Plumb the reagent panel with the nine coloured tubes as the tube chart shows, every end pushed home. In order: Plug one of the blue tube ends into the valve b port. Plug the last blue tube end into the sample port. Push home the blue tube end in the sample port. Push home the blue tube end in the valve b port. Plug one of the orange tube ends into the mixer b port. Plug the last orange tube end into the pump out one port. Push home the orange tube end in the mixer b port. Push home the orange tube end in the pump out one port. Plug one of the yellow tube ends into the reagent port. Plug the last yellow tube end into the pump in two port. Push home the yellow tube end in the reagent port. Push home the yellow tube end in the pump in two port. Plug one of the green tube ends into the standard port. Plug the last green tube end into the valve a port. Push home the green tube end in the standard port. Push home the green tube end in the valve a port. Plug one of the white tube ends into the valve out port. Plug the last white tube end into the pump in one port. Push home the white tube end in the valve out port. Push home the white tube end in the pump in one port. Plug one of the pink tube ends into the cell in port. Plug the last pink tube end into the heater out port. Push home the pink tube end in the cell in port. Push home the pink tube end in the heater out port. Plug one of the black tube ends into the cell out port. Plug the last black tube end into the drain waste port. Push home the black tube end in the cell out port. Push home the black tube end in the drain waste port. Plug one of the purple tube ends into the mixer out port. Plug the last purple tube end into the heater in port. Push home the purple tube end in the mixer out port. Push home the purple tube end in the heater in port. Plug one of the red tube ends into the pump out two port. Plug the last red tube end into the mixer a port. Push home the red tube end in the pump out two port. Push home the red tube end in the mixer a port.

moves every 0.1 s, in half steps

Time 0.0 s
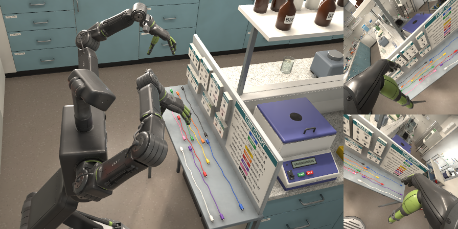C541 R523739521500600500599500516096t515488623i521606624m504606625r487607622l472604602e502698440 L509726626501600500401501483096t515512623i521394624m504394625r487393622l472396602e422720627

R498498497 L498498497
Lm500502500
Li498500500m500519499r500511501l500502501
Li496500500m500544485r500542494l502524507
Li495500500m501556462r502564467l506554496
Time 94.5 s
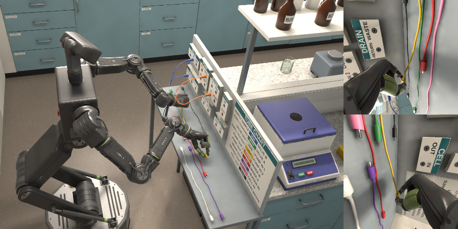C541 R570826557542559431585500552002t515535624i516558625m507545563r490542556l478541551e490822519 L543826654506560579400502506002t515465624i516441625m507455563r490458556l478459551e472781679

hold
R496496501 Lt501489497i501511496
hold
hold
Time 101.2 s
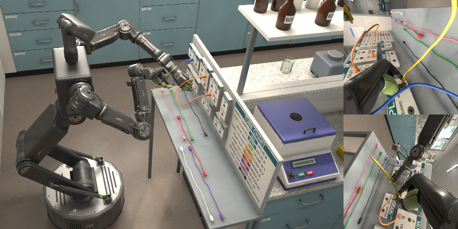C541 R521785639578560484519502598002t515535624i516558625m507545563r490542556l478542550e490807574 L555811670575563519476500597002t516465624i516441625m507455563r490457556l478459551e455755726

Le498522508
L496498498e499544513
Le497556514
L496500498e496564512
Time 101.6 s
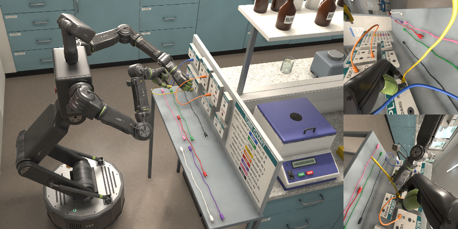C541 R521785639578560484519502598002t515535624i516558625m507545563r490542556l478542550e490807574 L555811670575563519476500597002t516465624i516441625m507455563r490457556l478459551e455763728

L497496499501502497500e496564508
Le497566502
L499498498e498562497
L498498497e499560491
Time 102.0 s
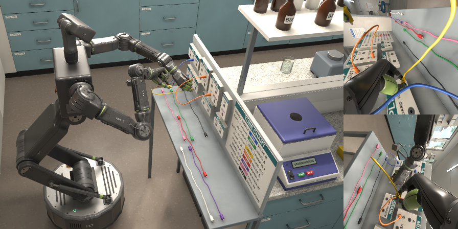C541 R521786639578560484519502598002t515535624i516558625m507545563r490542556l478542550e490807574 L555811670576563519476500597002t516465624i516441625m507455563r490457556l478459551e453776729

Le498562487
Le499562481
Le499562477
L499496498e499556474
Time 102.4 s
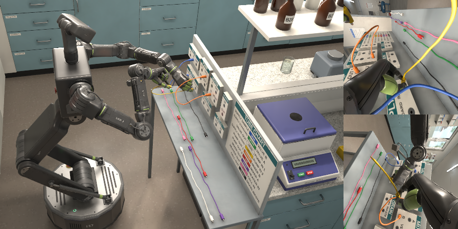C541 R521785639578560484519502598002t515535624i516558625m507545563r490542556l478542550e490807574 L555811670576563519476500597002t516465624i516441625m507455562r490457556l478459551e453789726

Rt503514495i502489496r500501500 Le498554470
Le500554464
Lt500488496i502512496e499552460
L499496498e498550455
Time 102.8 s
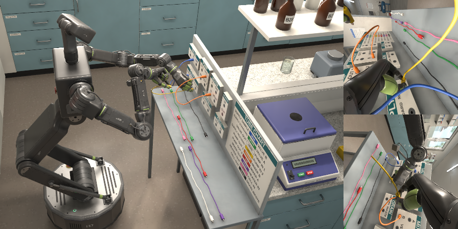C541 R521785639578560484519502598001t516536624i516559625m507545563r490543556l478542550e490807574 L555811670575563519476500597001t515465624i516441625m507455563r490457556l478459551e452801719

Le499540457
Rt501512496i501487495 L497498499
hold
hold
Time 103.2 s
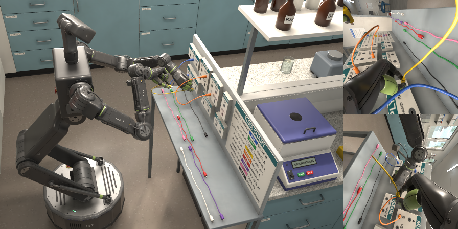C541 R521785639578560484519502598001t516535624i516559625m507545563r490543556l478542550e490807574 L555811670575563519476500597001t515465624i516441625m507455563r490457556l478459551e452806714

hold
L499498506501498502500
L500498510501494502500
L501498509501494502500
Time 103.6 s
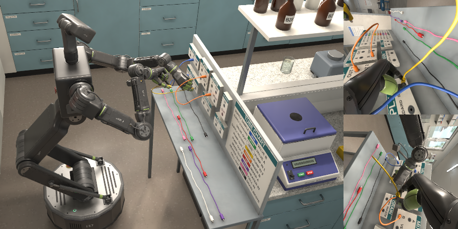C541 R521785639578560484519502598001t516535624i516559625m507545563r490543556l478542550e490807574 L555811671574564521473499596001t515465624i516441625m507455563r490457556l478459551e452806714

L502498503
L506498501
L507496503
L505496504
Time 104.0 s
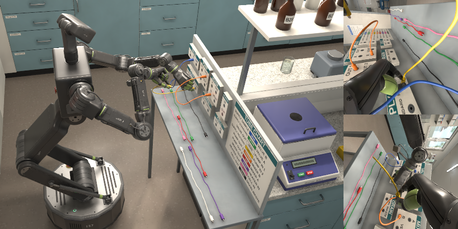C541 R521785639578560484519502598001t516535624i516559625m507545563r490543556l478542550e490807574 L556811672574564522473499596001t515465624i516441625m507455563r490457556l478459551e453805713

L505498504
hold
hold
hold
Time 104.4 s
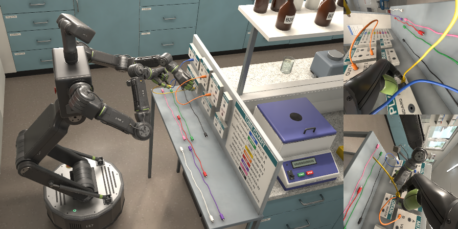C541 R521785638578560484519502598001t516535624i516559625m507545563r490543556l478542550e490807574 L557811672574564522473499596001t516465624i516441625m507455563r490457556l478459551e453805713

L503498505
L507500507t502480492i504521492m500500501r500500501l500500501
L510500508500502500500t503469485i506531484
L510500510t503467483i506533482
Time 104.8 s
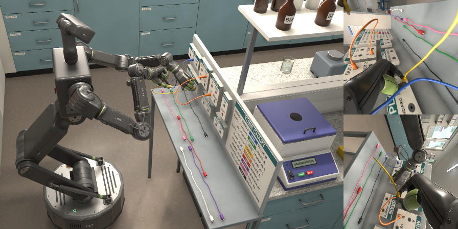C541 R521785638578560484519502598001t516535624i516559625m507545563r490543556l478542550e490807574 L557811672574564521474499597000t517463624i518442626m507455563r490457557l478459552e454804713

L511500509500502500500t502466483i503534481r500500499
L512500511500502500500t503467483l500500499
Lm500500499
Li506535481
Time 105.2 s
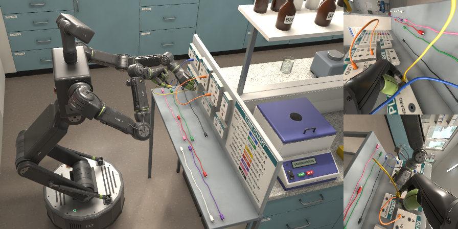C541 R521785638578560484519502598001t516535624i516559625m507545563r490543556l478542550e490807574 L558811672574565519476499597000t518463624i517441626m507455563r490457556l478458551e454803713

hold
hold
L506498505t500483493i503519492
L501498502t500501500i501500500
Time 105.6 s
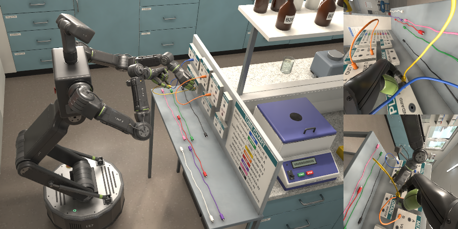C541 R521785638578560484519502598001t516535624i516559625m507545563r490543556l478542550e490807574 L558811672574564519475499597000t518463624i518441626m507455562r490457556l478459551e454803713

Rt500512497i502487496 L500498500t500502500i500498500
L496500501501500494500t500504500i499496500
L486502497505500482500i499496500
L475504493508498470500t499503500
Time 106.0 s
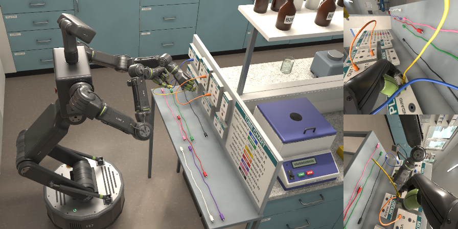C541 R522786639578560484519502598002t515535624i516558626m507545563r490543556l478542550e490807574 L557811672579557521475499597006t518467624i517436626m507455562r490457556l478459551e452806714

L470506489510496464500t499502500i499499500m500501503r500501502l500500501
L470506489510496462500t498502500m500501507r500503503l501503503
L472506490510496462500m500501509r500502506l501502505
L475506493510496464500t498502501i499500500m499500508r500501504l501501503
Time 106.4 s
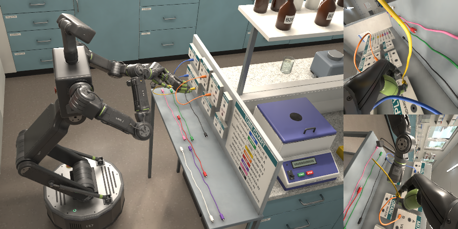C541 R521785639578560484519502598002t514535625i516558626m507545563r490543556l478542550e490807574 L551812670591532527471499596008t516469624i516436626m507457570r490460560l478461554e442818715

L485502496505498479500r500500503l501500502
L494498499503498493500r500499504l500499503
Li500501499m500500502
L499500498500500500500l500500503
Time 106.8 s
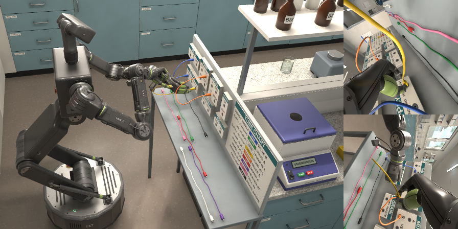C541 R521785639578560484519502598002t514535625i516558626m507545563r490543556l478542550e490807574 L551812670592525529470499595009t515471625i516436626m506457574r490459564l478460558e439822714

Lr500500502
Lt500494500i500504500r500501502l501501502
L503500501r500501501
L508502502t500494500
Lt500498499i500503500
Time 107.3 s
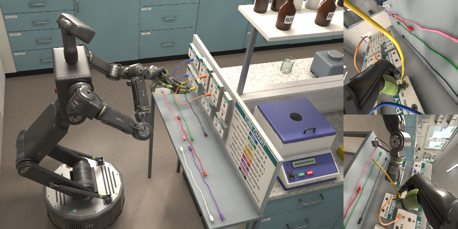C541 R521785639578560484519502598002t514535625i516558626m507545563r490543556l478542550e490807574 L552812670592526529470499596002t515465625i516440625m506457574r490460566l479461560e439822714

Lt500495498i501504499m500500499r500500499l500500499
Lt499499500i500503500m500499500r499500500l500500499
Lt500497499i500502499m500500499
L504494502t500493498i500505498m500500497r500500498l500500498
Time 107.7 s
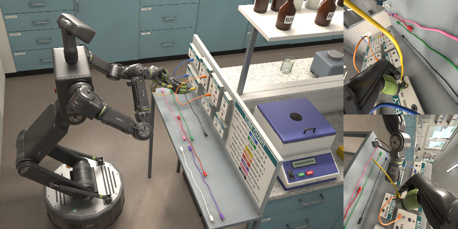C541 R521785639578560484519502598002t514535625i516558626m507545563r490543556l478542550e490807574 L552812670592525529470499596000t515463624i516443625m506456574r490460566l479461559e439822714

L509492506t501489497i502509497r500500497l501500497
L510494508m500500497
L512498511m500500497r500500497l501499497
Rt502513495 L512500511m500500497r500500497
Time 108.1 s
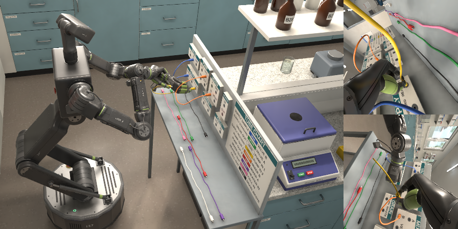C541 R521785638578560484519502598002t514535625i516558626m507545563r490543556l478542550e490807574 L553812670592526528471499596000t516460623i517444625m506456570r490460563l479461556e440820714

Li501509497m500500497l500500498
Lm500500497r500500497l500500498
hold
Lm500500497r500499497l500499498
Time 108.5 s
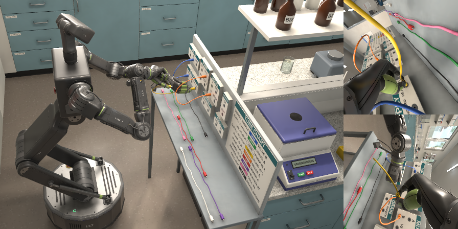C541 R521785638578560484519502598001t515536624i516559626m507545563r490543556l478542550e490807574 L553812670592526528471499596000t516460623i517443625m506456567r490460559l479460553e440820714

hold
L511500512m500500497r500499498l500499498
L513502515
L517502518
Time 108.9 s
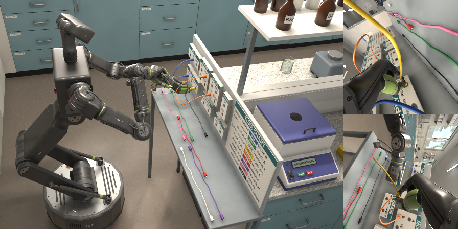C541 R521785638578560484519502598001t515536624i516559626m507545563r490543556l478542550e490807574 L553812671592526528471499596000t516460623i517443625m506456564r490459557l478459551e440820715

L521502520m500499499r500499499l500499499
L522502519
L523502516
Lt500491497r499498499
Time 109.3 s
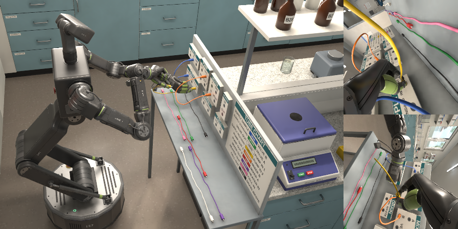C541 R520785638578560484519501598001t515536624i516559626m507545563r490543556l478542550e490807574 L554812672593526528471499596000t516460624i517444625m506455563r490458556l478458550e441819715

hold
hold
R500500507500482500500 L512500511
R495500513499464503500 L509500506t499496498i500505498m500500502r500501502l500501501
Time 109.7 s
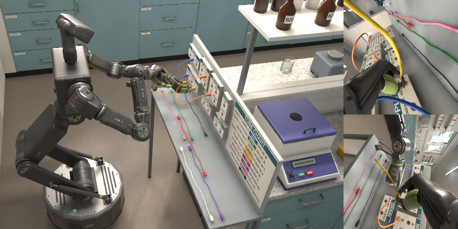C541 R520785640579560491510502599001t515536624i516559626m507545563r490543556l478542550e489808573 L554812672593526528471499596000t516460624i517444625m506455563r490457555l478458550e441819715

R489498515499452503500 L504500502500500500500t499505500i499497500m500501504r500502506l501501503e500504493
R489496520501446504500 L500498500t498510501i498492501m500503508r500501506l501502506
R506496523501450504500 L493496497t499511501i499491501m500501509r500502508
R529496524499460503500e501498497 L481490496t499511501i498491501
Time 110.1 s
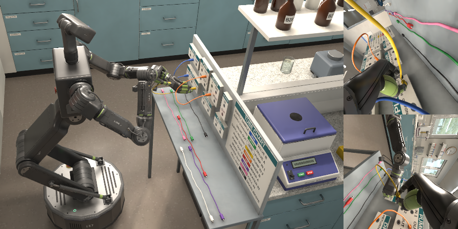C541 R521785645576563519474502597001t515536624i516559626m507545563r490543556l478542550e488809567 L553812671592526528471499596008t515470624i515436625m507457572r490459563l479460556e440820714

R558494528500478500500 L461482493t500504500i499496500l500500502
R583494533500490500500 L444472492i500499500m500500502r500500502l500500502
R598496533 L429468488498496504500i500501500
R602498532 L418468483497492509500t500499500l500500502
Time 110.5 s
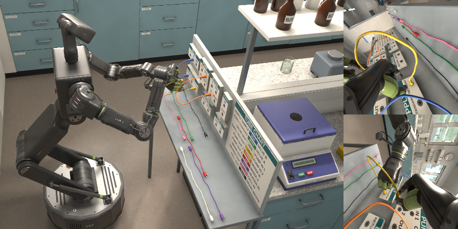C541 R540785652573563525467502594001t515536624i516559626m507545563r490543556l478542550e491805571 L541807669591528529470500595012t515472624i515434626m507457574r490460566l478460558e436824716

R594498530 L409472477496486515500
R583498526 L403476475494478519500
R561498519 L402480480492474520500l501501501e504512473
R538498513 L407486491490470521500e513494494
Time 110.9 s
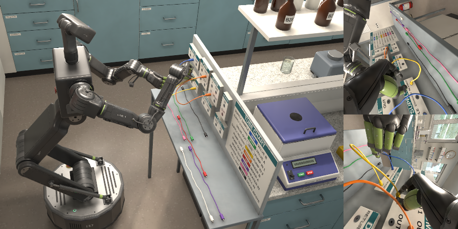C541 R556785656573563525467501594001t515536624i516559626m507545563r490543556l478542550e494798578 L520803665581541541455500589011t515472624i515434626m507457574r490460566l478461560e434828711

R517498508t502512496 L419490519490462517500e512488504
L432494549490456514500e504498499
R498498501 L440496572491452511500
L446498583491448508500
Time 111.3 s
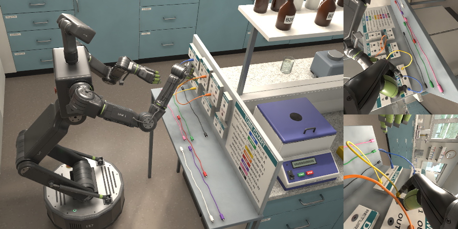C541 R557785657574563524467502594001t515535624i516559626m507545563r490543556l478542550e495797580 L505802677561552560429501570011t515472624i515434626m507457574r490460566l479461560e434828711

L450500590493446507500
L453500588493448507500e494508495
L458498577493454507500e494506492
L465500563495462506500e498502497
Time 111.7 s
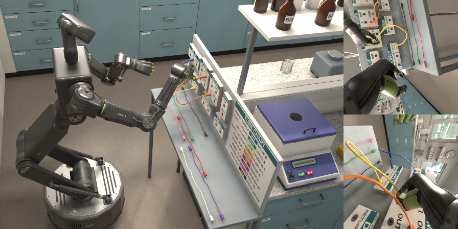C541 R557785657574563524467502595001t515535624i516559626m507545563r490543556l478542550e495797580 L494803695534558574409501542011t515472624i515434626m507457574r490460566l479461560e432829711

L479498536498478504500e501498502
Le503498501
L498496501500498500500
hold
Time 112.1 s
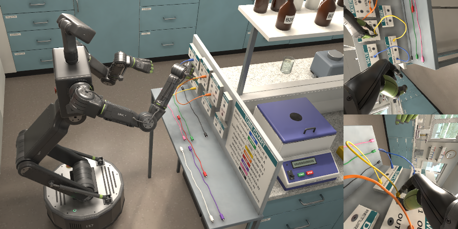C541 R557785657574563524467502595001t515535624i516559626m507545563r490543556l478542550e495797580 L493803699528559575406500535011t515472624i515434626m507457574r490460566l479461560e432829711

R499498498502500499500
R506500501502502496500
R509502503503504493500
R509500503
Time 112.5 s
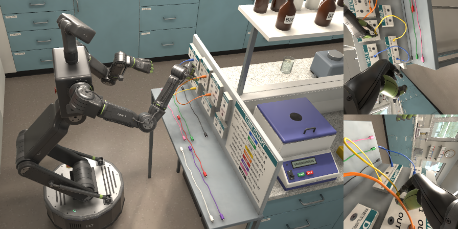C541 R559785658576560524469501595001t515535624i516559626m507545563r490543556l478542550e494798580 L493803699528559575406500535011t515472624i515434626m507457574r490460566l479461560e432829711

R508498502
R506498501
R507498500
hold
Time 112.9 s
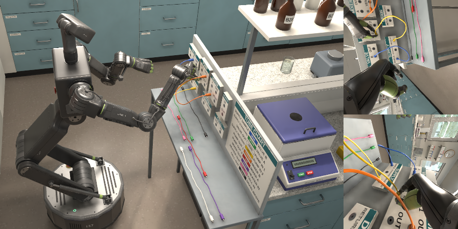C541 R560785658576560524469501595001t516536624i516559626m507545563r490543556l478542550e495798580 L492803699528559575406500535011t515472624i515434626m507457574r490460566l479461560e432829711

R504498499502502499500
hold
hold
hold
R508500497t500515495i503483493l500500501
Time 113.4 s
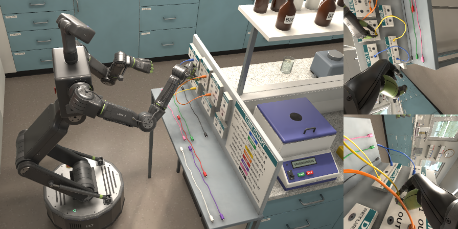C541 R560785658576560524469501595001t516536624i516559626m507545563r490543556l478542550e494798580 L493803699528559575406500535011t515472624i515434626m507457574r490460566l479461560e432829711

R512500497t502525489i505472486m500499501r500500501
R513500498t503533484i507466481
R516500499499500498500
R516500499499498498500t503533484m500501499r500500499
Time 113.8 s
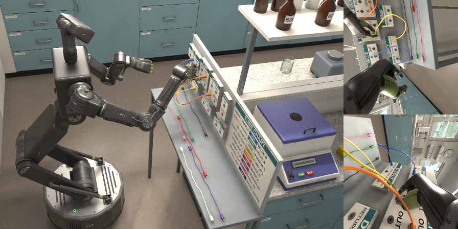C541 R561785658576560525469501595000t516536624i517557625m507544564r490543557l478542551e495797581 L492803698529559575406500535011t515472624i515434626m507457574r490460566l479461560e432829711

R518502498500498500500
hold
hold
hold
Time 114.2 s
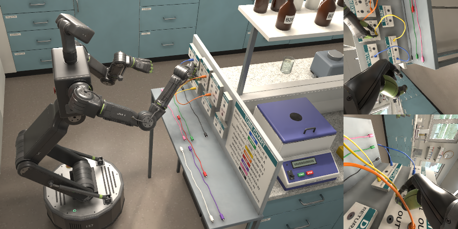C541 R561785658575560526467501594000t516536624i517557625m507545563r490543556l478542551e495797581 L492802698529559575406500535011t515472624i515434626m507457574r490460566l479461560e432829711

R509502499t502526489i504474487
R502500499t500509497i501490497
R499498498t500499500i500501500
R498500497501500497500t500497500i499503500
